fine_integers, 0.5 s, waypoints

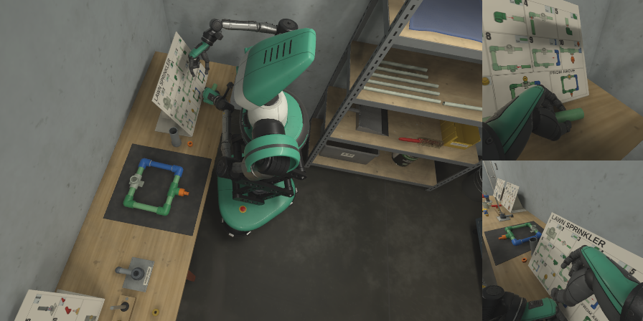R 295 -328 217, -6 50 -86, 96 26 8, 29, tips 15 16 124, 15 77 126, 6 44 74, -10 40 66, -22 39 59. L 236 -381 16, -16 -70 -69, -91 37 -16, 9, tips 15 -30 124, 15 -65 125, 7 -44 67, -9 -40 59, -21 -40 54. Base. Camera 254 639 1305, -10 -42 -90, -99 9 7
29462,-32795,21728,-16328,-21782,-5327,2939,1516,1599,12443,1517,7697,12591,641,4380,7381,-1026,4043,6579,-2163,3883,5933,23552,-38122,1636,13105,-20958,7467,920,1531,-3006,12411,1526,-6490,12510,673,-4362,6657,-945,-3994,5879,-2135,-4015,5365,0,0,0

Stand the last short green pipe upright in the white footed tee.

29498,-32737,21754,-16350,-21805,-5286,3000,1535,1556,12443,1511,7707,12592,570,4389,7327,-1031,4050,6587,-2136,3877,5931,26407,-32330,6744,12986,-22009,6703,0,1624,-4042,12139,1648,-5391,12220,676,-4465,6249,-1041,-4168,5653,-2139,-4131,5169,20,40,0
